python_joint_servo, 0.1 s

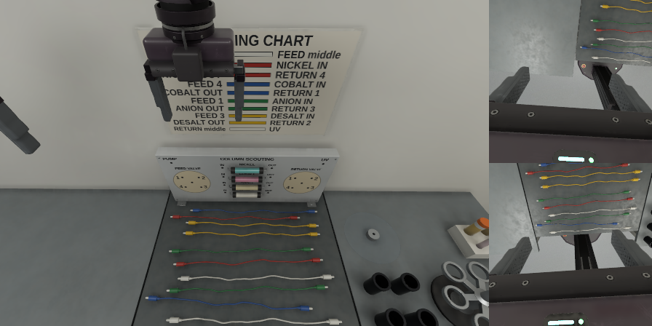R joints 148 -8 -117 73 -77 65 165, 439 74 566, 0 1 -100, 1 -100 -1, 110. L joints 9 146 9 110 -83 58 114, 356 370 571, 0 0 -100, -1 -100 0, 110. Torso joints 869. Base. Head 0 48. Camera 133 3 778, 67 0 -74, 0 -100 0
right.servo_j([2.588, -0.144, -2.038, 1.282, -1.335, 1.134, 2.876])
right.gripper.move(0.110)
left.servo_j([0.158, 2.549, 0.158, 1.927, -1.450, 1.015, 1.989])
left.gripper.move(0.110)
torso.move(0.869)
base.move(0.000, 0.000, 0.000)
head.move(0.001, 0.838)

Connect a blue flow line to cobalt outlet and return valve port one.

right.servo_j([2.475, -0.027, -1.970, 1.336, -1.242, 1.039, 2.866])
right.gripper.move(0.070)
left.servo_j([0.226, 2.487, 0.102, 2.001, -1.375, 0.915, 1.970])
left.gripper.move(0.070)
torso.move(0.868)
head.move(0.003, 0.837)
